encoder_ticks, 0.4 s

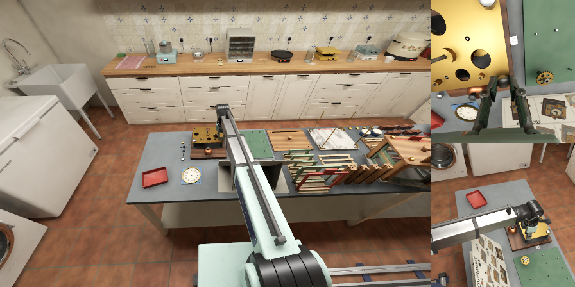R joints -7 86 149 149 0 -86 -166, 800 93 117, 0 0 -100, -12 -99 0, 24. Torso joints 711. Base. Head -2 48. Camera 34 167 900, 67 -3 -74, -4 -100 0
1968,3024,149,149,2048,1071,158,24,711,0,0,2048,2020,2590

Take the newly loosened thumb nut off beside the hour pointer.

1959,3040,149,149,2048,1055,299,0,711,0,0,2048,2020,2590
